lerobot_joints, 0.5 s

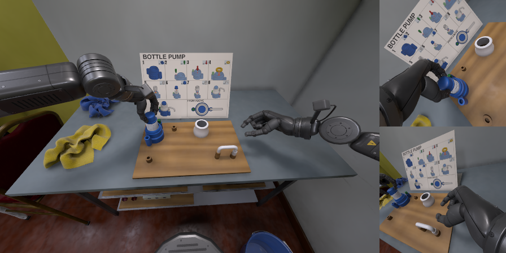R joints 107 84 -106 119 -63 24 -147, 467 -226 115, 0 82 -57, 100 1 0, 13, tips 15 27 124, 15 67 126, 7 44 74, -10 40 66, -21 39 60. L joints 118 45 -101 109 78 -61 47, 535 125 133, 1 0 -100, -93 38 -1, 32, tips 15 -22 124, 24 -69 125, 7 -69 125, -10 -43 56, -22 -42 51. Torso joints 196. Base. Head -3 37. Camera 151 -5 461, 70 -4 -72, -5 -100 1
{"right_j1.pos": 107.1, "right_j2.pos": 84.3, "right_j3.pos": -105.9, "right_j4.pos": 118.7, "right_j5.pos": -62.6, "right_j6.pos": 24.1, "right_j7.pos": -146.9, "right_grip.pos": 13, "right_thumb_x.pos": 15.2, "right_thumb_y.pos": 27.4, "right_thumb_z.pos": 124.1, "right_index_x.pos": 15.2, "right_index_y.pos": 66.6, "right_index_z.pos": 125.5, "right_middle_x.pos": 6.6, "right_middle_y.pos": 43.8, "right_middle_z.pos": 74.3, "right_ring_x.pos": -9.8, "right_ring_y.pos": 39.9, "right_ring_z.pos": 66.4, "right_little_x.pos": -21.5, "right_little_y.pos": 39.5, "right_little_z.pos": 59.6, "left_j1.pos": 118.1, "left_j2.pos": 44.7, "left_j3.pos": -100.6, "left_j4.pos": 108.6, "left_j5.pos": 77.7, "left_j6.pos": -61.4, "left_j7.pos": 47.5, "left_grip.pos": 34, "left_thumb_x.pos": 15.2, "left_thumb_y.pos": -21.7, "left_thumb_z.pos": 124.2, "left_index_x.pos": 24.5, "left_index_y.pos": -69.0, "left_index_z.pos": 124.9, "left_middle_x.pos": 6.5, "left_middle_y.pos": -69.2, "left_middle_z.pos": 125.2, "left_ring_x.pos": -10.1, "left_ring_y.pos": -43.3, "left_ring_z.pos": 55.6, "left_little_x.pos": -21.8, "left_little_y.pos": -41.6, "left_little_z.pos": 51.0, "t1.pos": 195.8, "forward.pos": 0.0, "left.pos": 0.0, "turn_left.pos": 0.0, "pan.pos": -2.7, "tilt.pos": 37.3}

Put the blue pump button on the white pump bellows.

{"right_j1.pos": 107.1, "right_j2.pos": 84.3, "right_j3.pos": -105.9, "right_j4.pos": 118.7, "right_j5.pos": -62.6, "right_j6.pos": 24.1, "right_j7.pos": -146.9, "right_grip.pos": 13, "right_thumb_x.pos": 15.0, "right_thumb_y.pos": 27.0, "right_thumb_z.pos": 124.1, "right_index_x.pos": 15.2, "right_index_y.pos": 66.7, "right_index_z.pos": 125.0, "right_middle_x.pos": 6.6, "right_middle_y.pos": 44.0, "right_middle_z.pos": 74.4, "right_ring_x.pos": -9.9, "right_ring_y.pos": 40.1, "right_ring_z.pos": 65.8, "right_little_x.pos": -21.2, "right_little_y.pos": 39.5, "right_little_z.pos": 59.1, "left_j1.pos": 117.8, "left_j2.pos": 44.8, "left_j3.pos": -100.8, "left_j4.pos": 108.8, "left_j5.pos": 77.3, "left_j6.pos": -61.1, "left_j7.pos": 47.7, "left_grip.pos": 19, "left_thumb_x.pos": 16.2, "left_thumb_y.pos": -25.2, "left_thumb_z.pos": 123.7, "left_index_x.pos": 23.9, "left_index_y.pos": -67.0, "left_index_z.pos": 124.9, "left_middle_x.pos": 6.5, "left_middle_y.pos": -66.7, "left_middle_z.pos": 124.7, "left_ring_x.pos": -10.2, "left_ring_y.pos": -43.6, "left_ring_z.pos": 55.3, "left_little_x.pos": -21.4, "left_little_y.pos": -41.6, "left_little_z.pos": 51.0, "t1.pos": 195.8, "forward.pos": 0.0, "left.pos": 0.0, "turn_left.pos": 0.0, "pan.pos": -2.8, "tilt.pos": 37.3}
